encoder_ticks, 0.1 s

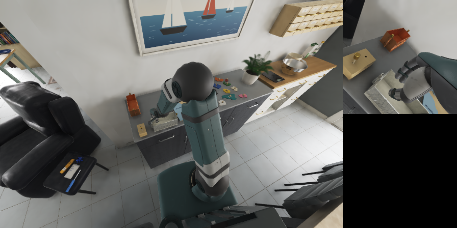R joints -19 26 127 -10 0, 517 171 128, 0 0 -100, 94 33 0, 26, tips 15 26 124, 21 67 125, 4 68 125. Torso joints 804. Base. Head -12 52. Camera 14 158 809, 61 -13 -78, -21 -98 0
1834,2342,3498,1932,2044,26,15,26,124,21,67,125,4,68,125,804,0,0,2048,1913,2635

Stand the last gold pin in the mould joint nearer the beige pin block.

1753,2354,3482,1933,2052,27,15,26,124,21,67,125,4,67,126,804,0,0,2048,1913,2635
